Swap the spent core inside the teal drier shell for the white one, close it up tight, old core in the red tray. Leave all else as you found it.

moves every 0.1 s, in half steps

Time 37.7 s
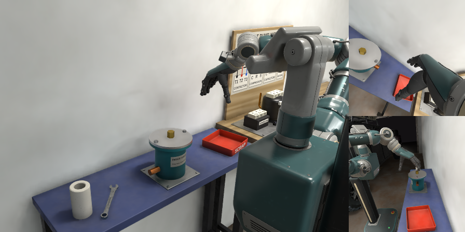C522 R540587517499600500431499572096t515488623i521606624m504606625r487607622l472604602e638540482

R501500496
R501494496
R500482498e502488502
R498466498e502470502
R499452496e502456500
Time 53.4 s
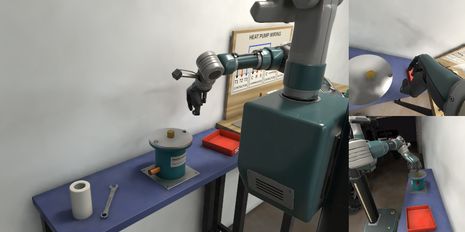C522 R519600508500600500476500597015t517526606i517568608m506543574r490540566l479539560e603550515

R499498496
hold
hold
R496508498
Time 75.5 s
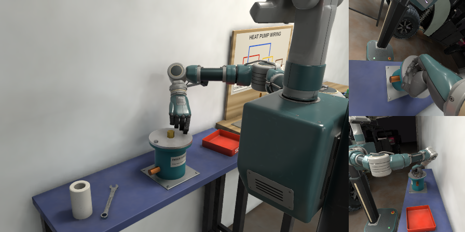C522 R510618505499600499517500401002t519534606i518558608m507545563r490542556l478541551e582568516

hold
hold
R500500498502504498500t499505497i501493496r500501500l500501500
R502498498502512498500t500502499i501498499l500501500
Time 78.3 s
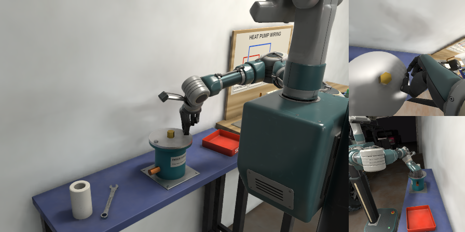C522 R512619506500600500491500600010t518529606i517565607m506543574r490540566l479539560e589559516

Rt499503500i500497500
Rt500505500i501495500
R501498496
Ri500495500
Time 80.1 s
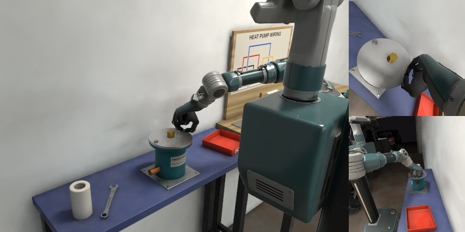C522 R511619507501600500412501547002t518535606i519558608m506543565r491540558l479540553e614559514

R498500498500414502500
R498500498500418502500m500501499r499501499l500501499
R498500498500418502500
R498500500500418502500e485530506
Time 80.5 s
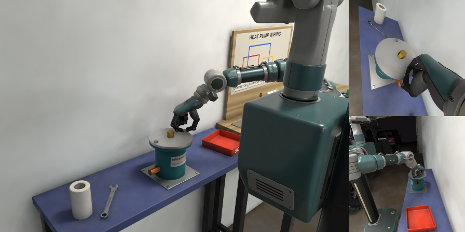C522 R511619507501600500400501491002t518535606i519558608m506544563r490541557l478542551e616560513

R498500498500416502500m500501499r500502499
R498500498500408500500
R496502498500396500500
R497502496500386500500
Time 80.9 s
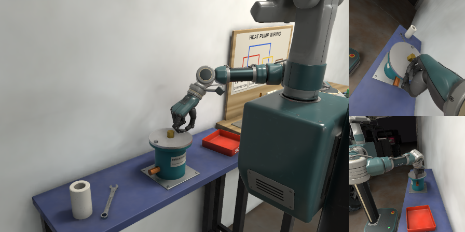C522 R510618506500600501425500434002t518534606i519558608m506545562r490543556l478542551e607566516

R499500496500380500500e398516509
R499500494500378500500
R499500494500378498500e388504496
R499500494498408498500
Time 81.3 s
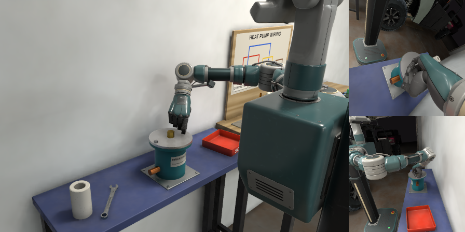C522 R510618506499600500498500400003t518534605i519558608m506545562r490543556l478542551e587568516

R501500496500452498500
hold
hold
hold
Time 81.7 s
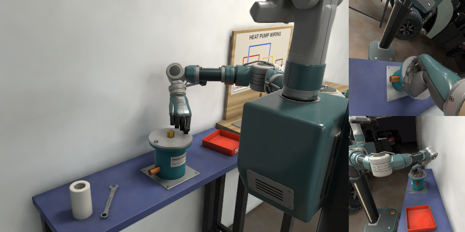C522 R510618505499600500519500402003t518534606i519558608m506545562r490543556l478542551e582568516

hold
R500498498500502498500t500505498i501493497
R502498498500510500500t500502499i500498499
R502496498500534500500t500499500i500501500e532494504
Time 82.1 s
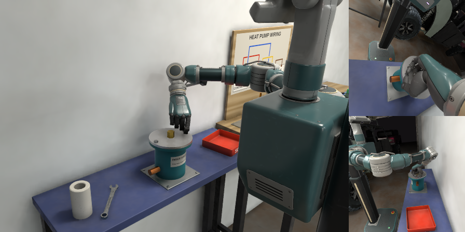C522 R510618505499600500514500401003t518534606i519558608m506545562r490543556l478542551e582568516

R502496498502562500500t500498500i500502500
R502496500502592500500t500497501i500502500
R502496500500610500500t500497500i500502500e601498501
R502496500500618500500t500496500i499505500m500499502r500499502l500499501
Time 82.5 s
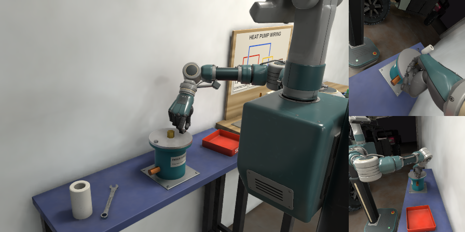C522 R511618506500600500452500412008t518531606i519561608m506545562r490543556l478542551e597567517

R500496500500618500500t500498500i499505499m500499507r500498504l501498503
R498498498500608502500m500498507r500499503l500498505e580478486
R500498498502598502500i499501500m500499507r500499506l500499505
R501498496502590500500m500500505l500500502e546466488
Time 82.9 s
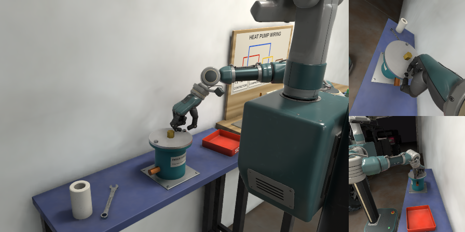C522 R511618506500600501406501467010t518529606i517566608m506543571r490541562l478539557e613563514

R501498496500586500500t499500500i500499500r500499505l501500502
R501498496500584500500m500501502r500500502l501499502
R501500496500584500500r500500502l500500502e500480498
R502502496500584500500m500500501l500500502
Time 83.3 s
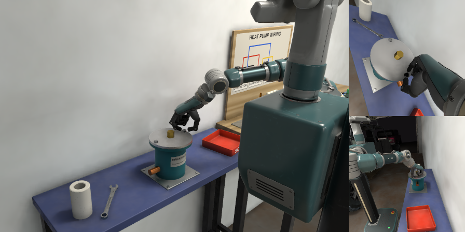C522 R511618506500600500403500524011t517529606i517565608m506544574r490540566l478539559e617558513

R501498496500586500500
R501500496500594498500e450494512
R498502498502604498500
R498504498502614498500e401486514
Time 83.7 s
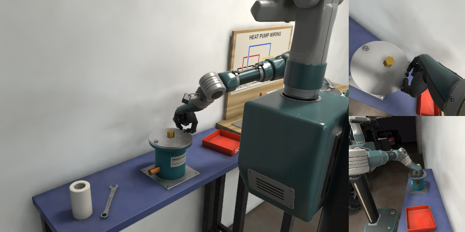C522 R512618506500600500438500579010t517529606i518565608m506543574r490540566l479539560e607556515

R501504496502618498500
R501500496502592498500
R501500494500548498500
hold
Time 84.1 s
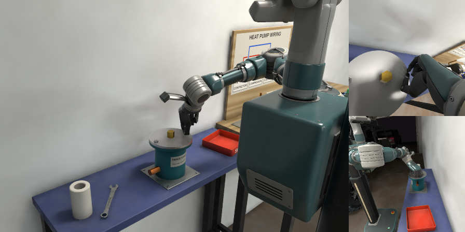C522 R511618506500600500485500599010t517529606i518565608m506543574r490540566l479539560e590555516

R504500499500502498500
hold
Rt500503500i500497500
Rt500505500i500495500
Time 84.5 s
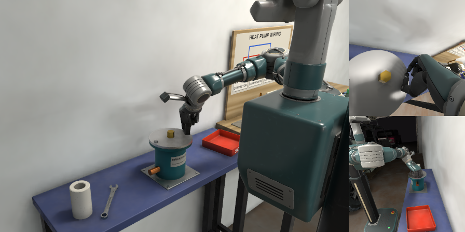C522 R512619506500600500486500599008t517531606i518564608m506543574r490540566l479539560e590556516

hold
Ri500495500
Ri500495500
Rt500497500i500497500
Rt501500499i501497498m500500499r500500499l500500499
Rt501505497i501494496m500500497r500500497l501500497
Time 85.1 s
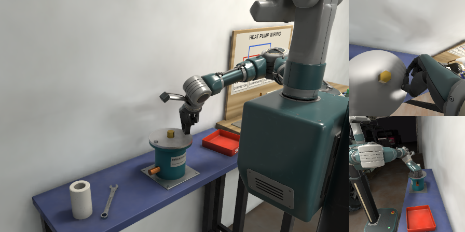C522 R512619506500600500486500599004t518532606i518559608m506543574r490540566l478539560e590555516

R501500496500494500500t501508496i502492495m500500497e506496499
R500498498500468500500m500500497r500500497l501501497e536496501
R502498498500436500500t501507498i502491496m500500497r500500497
R500498500500408502500m500500497r500500497l500500498
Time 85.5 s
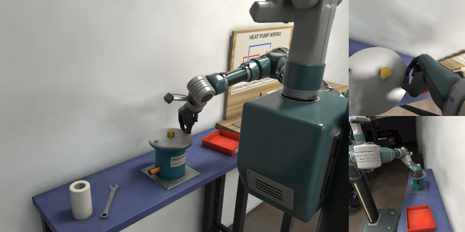C522 R512619506501600500465501594001t518535605i519558607m506544570r490540562l479540556e596555516

R500498500500392502500t501507497m500500497r500500497l500500498e604510489
R498498498500392502500i501491495m500500497r500500497l500500498e593500486
R498498498500400502500
R499498496500408502500t500507497m500500497r500501498l500501498
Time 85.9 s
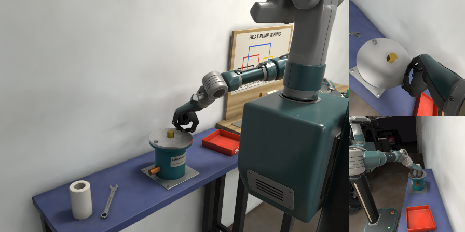C522 R511619507501600500412501548000t518535605i520558608m506544566r490540559l479540553e613556514

R498498498500414502500e527504493
R498498498500420502500
R498498498500422502500m500501499r499501499l500501499
R498498498498422502500e493530505
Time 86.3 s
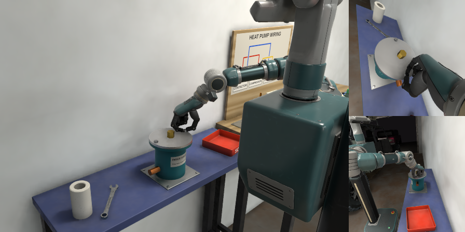C522 R511619507501600501400501493000t517535605i520558608m506544564r490541557l478541552e616557513

R496498498498420502500e479548509
R496500498498414502500m500501499r500501499
R499500496500400500500e442544515
R499500496500388500500
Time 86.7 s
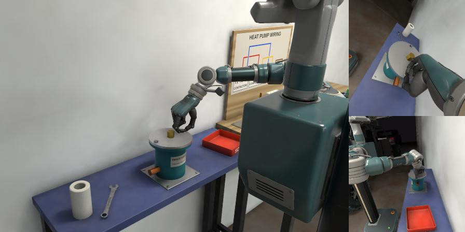C522 R511618506500600501422501438001t518535605i520558608m506545563r490542556l478542551e609565515

R499500494498382500500
R499500494498380500500e388510506
R499500492498378500500e383494499
R501498494498394500500e402488494
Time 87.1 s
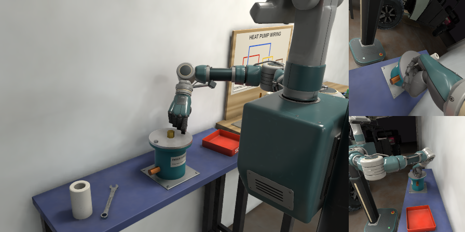C522 R510618506499600500492500400002t517535605i520558608m506545562r490542556l478542551e589568516

R501498494500438498500
R501498496500478498500
hold
Rt502508497
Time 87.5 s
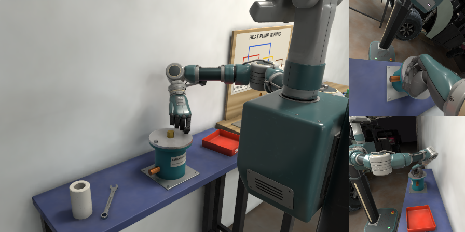C522 R510618505499600499519499402002t517535605i520557608m506545562r490542556l478542551e582567516

Rt502506497i500492495
R502496498500502500500t501503499i500497498
R504494499500508500500t499500500i501500500
R504492499500530500500t500499500i501501500
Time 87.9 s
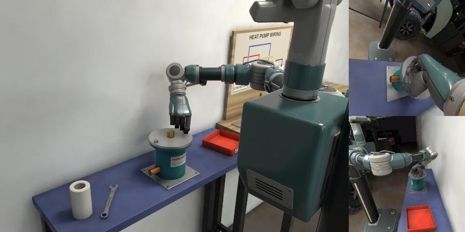C522 R510618506500600499517499401003t518535606i519559609m506545562r490542556l478542551e582567516

R502492498500556500500t500498500i501501499
R502496498498584500500t500497500i500502500e576500506
R500498500498602500500t500495500i500505500m500500501r500500501
R500498500498612500500i499505500m500499505r500498503l500500503
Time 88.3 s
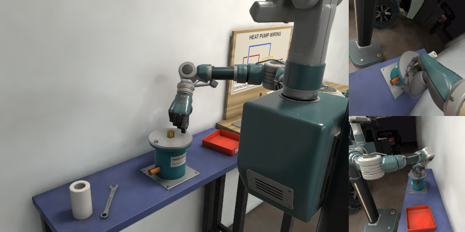C522 R511617506500600499466499406008t517531606i520561608m506545563r490542556l478542551e596566517

R500498498500614502500t500498501i498504500m500499506r500498506l501498505e600488489
R500498498500608502500m500500506r500499504l500499503
R500496498500598502500m500500506r500500502l501498503e570470485
R500498498500590502500m500499505r500500502l501498503
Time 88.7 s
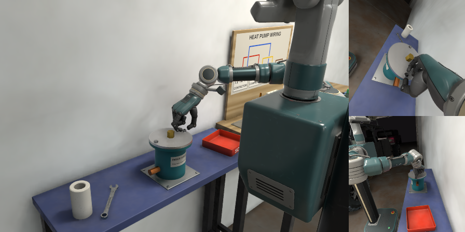C522 R511617506498600499412498453011t517529607i518565608m506544570r490540561l478540556e613563514

R501498496500584502500
R501500494500578502500m500500502r500500502l500500502
R501500494500576500500m500500501r500500502
R501500494502580500500r500500502e498516502
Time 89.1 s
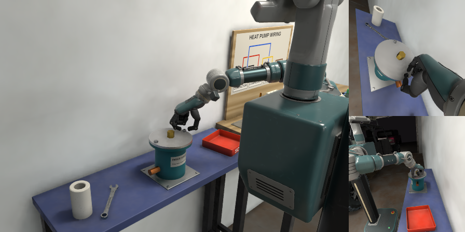C522 R511617506497600500400497507011t517529607i518565608m506544574r490540564l479539559e618559513

R501498496502584500500r500500502l500500501
R500500498502592500500
R500500500502600500500
R500502498502608500500
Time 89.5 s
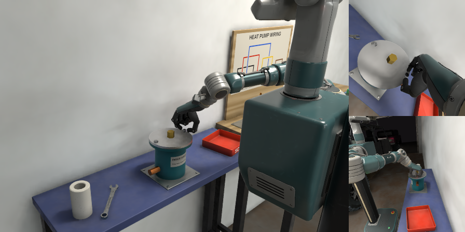C522 R512618506497600502423496564011t517529607i518565608m506544574r490540566l479539560e612562515

R500502498504612501500e391500514
R501502496504592499500
R500500498504550499500
hold
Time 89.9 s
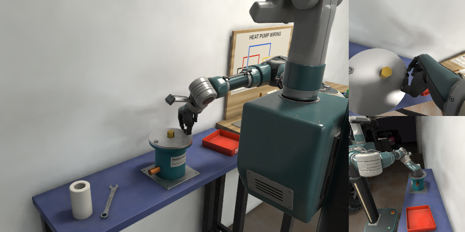C522 R511618506498600505472494596011t517529607i518565608m506544574r490540566l479539560e594563517

R502500498500502498500
hold
hold
hold
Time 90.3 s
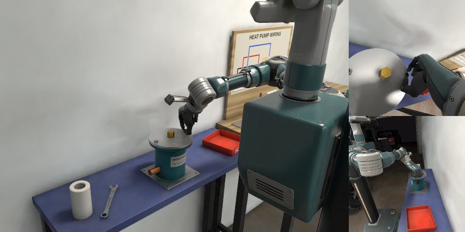C522 R512618506499600505473495596011t517529607i518565608m506544574r490540566l479539560e594563516

hold
Rt500505500i500495500
hold
Ri500495500
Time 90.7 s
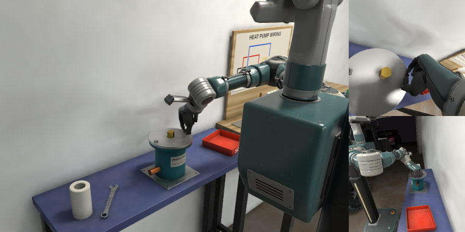C522 R512618506499600505473495596005t517533607i518561608m506543574r490540566l479539560e594563517

Ri501494500
Rt500501500
Rt500497499i500499499
Rt500500498i500497497m500500499r500500499l500500499
Rt501503498i501496497m500500497r500500497l501500497
R501500496500488500500
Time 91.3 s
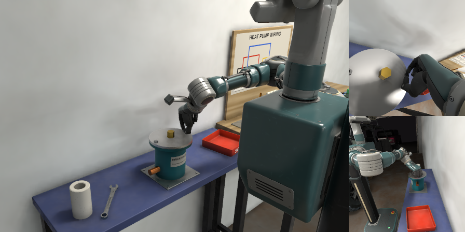C522 R512618506499600505473495596002t518534605i518558608m506544572r490540564l479539558e594563516

R499498496500464500500t500503499i501495498m500500497r500500497l501501497
R499498496500434500500m500500497r500500497l501501497
R498500498498406502500m500500497r500500497e601502487
R500500498500396502500m500500497r500500497l500500498
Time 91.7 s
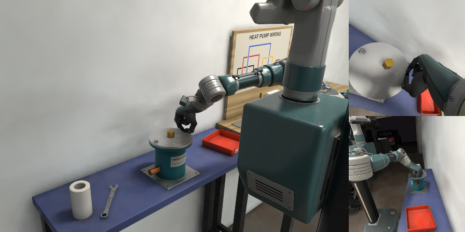C522 R511618506497600504430495571002t517534605i518558608m506544568r490540560l479540554e606563516

R500498498500398502500m500500497r500500497l500500498e587494483
R499500496500406502500m500500497l500500498
R499500496498414502500
R500502498498422502500m500501497r500501498l500501499
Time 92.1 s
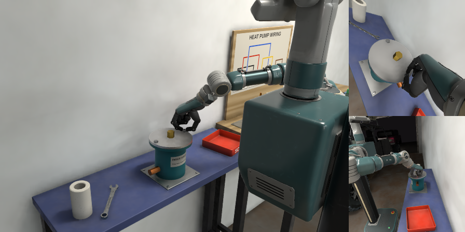C522 R511618506496600501401496516002t517534606i518558608m507544565r490540558l479540552e619562513

R500502500500424502500
R500502500500424502500e490506503
R498502500500420500500r499501499l500501499
R498502498500418500500e458510511
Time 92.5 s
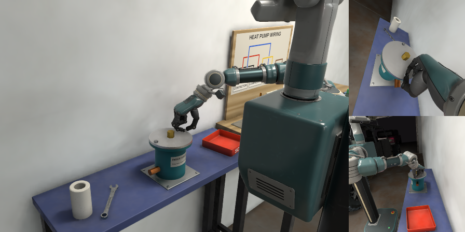C522 R511618506495600498407495463002t518534606i518558608m507545563r490541556l478541551e617563513

R498502498500406500500
R499502496500392500500r500502499
R499502496498382500500e397522515
R501502496498380500500
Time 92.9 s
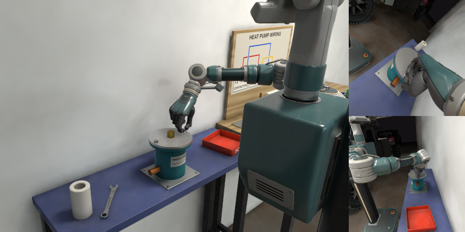C522 R510618506497600495456494411002t518534605i518558608m507545563r490543555l478542551e602566516

R501502494500380500500e381504503
R501502494500386498500
R501500496500422498500
R502500496501464496500
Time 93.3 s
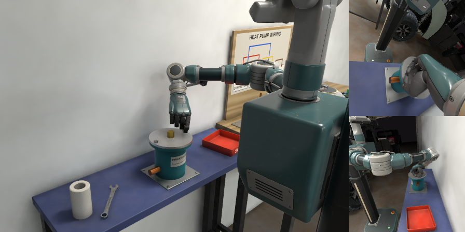C522 R510618505499600494518494402002t518534605i519558608m507545563r490543555l478542551e582567516

hold
R502500498500498498500
hold
hold
R501496496
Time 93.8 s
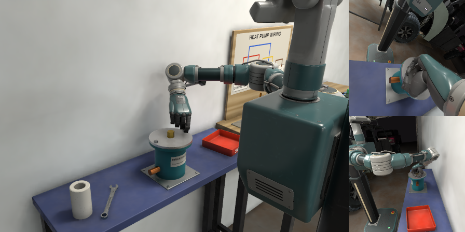C522 R511618505500600494519494402002t518534606i518558608m507545563r490543555l478542551e581567516

R501492496
hold
hold
Rt500504498i501494497
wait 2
R502500498500504500500t500502499i500497499
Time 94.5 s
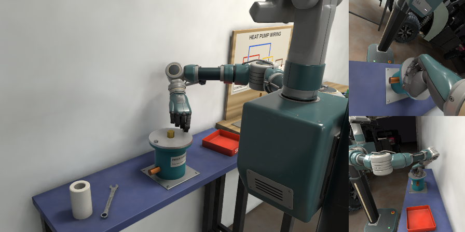C522 R511617505501600494519494402002t517534606i518558608m507545563r490543555l478542551e581567516

R502502498500510500500t500500499i500500499
R502502498502534500500t500499500i500501500
R500502500502562500500t500498500i500502500e560498508
R500500500500592500500t501497500i500503500
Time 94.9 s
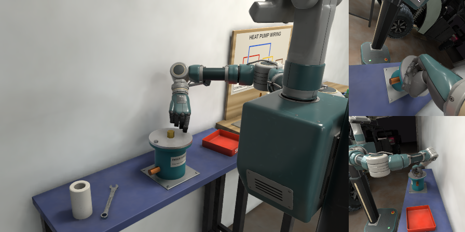C522 R511617505499600495497495400004t517533606i518559608m507545563r490543555l478542551e587567516

R500498500500610500500t501497500i500503500
R502498500500620500500t500497500i499506499m500499504r500498504l500499503
R500498498502618500500i499505500m500499507
R499498496500606502500m500499507r500498507l501498506e585468483
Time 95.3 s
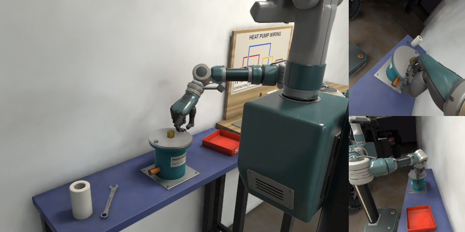C522 R511617506497600497428496431010t518529606i518565608m507544567r490541559l478541553e609566515

R499498496500592502500i500500501m500500506
R500496498502584500500i500499500m500500504r500500504l500500503e548464486
R501498496500578500500m500500503r500500502l500500502
R501498496500574500500r500500502l500500502e517474492
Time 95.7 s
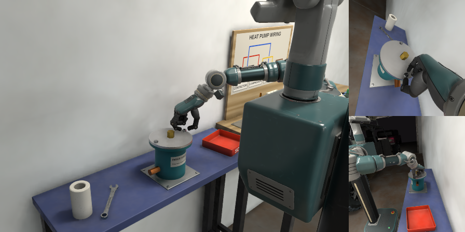C522 R511617506495600500401495484010t517529606i517565608m507543573r490541564l478540558e618559513

R501500494500574500500
R501498494500576500500r500500501e492478499
R501498496500578500500
R498498498500580498500
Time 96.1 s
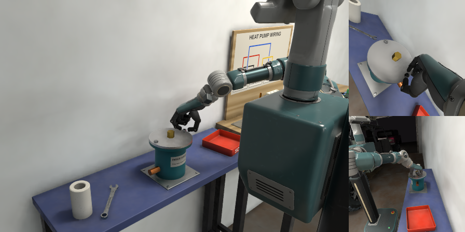C522 R511617506495600502406495535010t517529606i517565608m507543574r490541565l478539559e617555513

R498500498502592498500
R498502498502604498500e409490517
R499502496502614498500
R501502496502618498500e370488506
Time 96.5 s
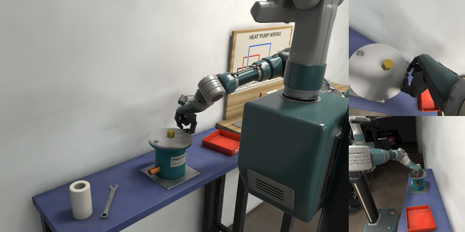C522 R511618506497600504450495586010t517529606i517565608m507543574r490541566l478539559e601554515

R501502496502588498500
R500500498502544498500
hold
hold
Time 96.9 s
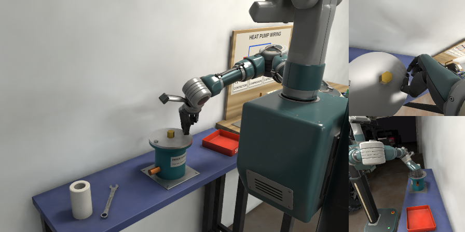C522 R511618506499600506487494599010t517529606i517565608m507543574r490541566l478539559e588553515

hold
hold
hold
R501500496
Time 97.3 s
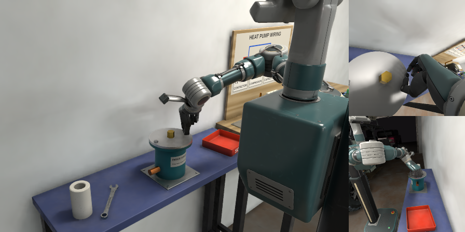C522 R511618506500600506487494599010t517529606i517565608m507543574r490541566l478539559e588553515

R501500496
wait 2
Rt500504501i500496500
Ri501495500
Rt500504500i501495500
Ri501495500
